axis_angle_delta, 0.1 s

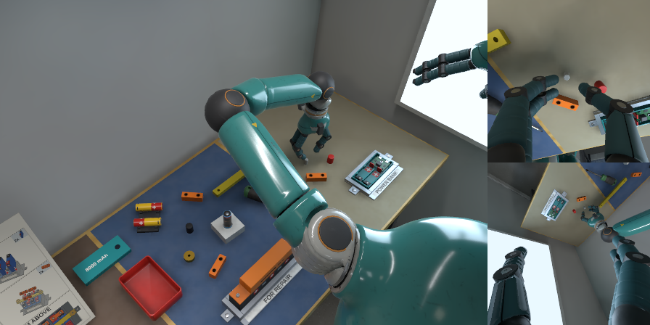R 363 -11 1237, 40 26 -88, -2 96 27, 126, tips 0 -75 146, 12 74 147, -12 74 147. L 522 222 858, -1 0 -100, 42 -91 0, 30, tips 0 24 146, 12 -23 147, -12 -23 146. Base. Camera -329 355 1766, 66 4 -75, 7 -100 0

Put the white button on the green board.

right position: 0.0 -0.1 0.0
left position: 0.0 0.1 -0.7; rotation: 0.53 -0.02 0.85 0.4; thumb: 0.0 0.0 0.0; index: 0.0 0.0 0.0; middle: 0.0 0.0 0.0
base: 0.0 0.0 0.0
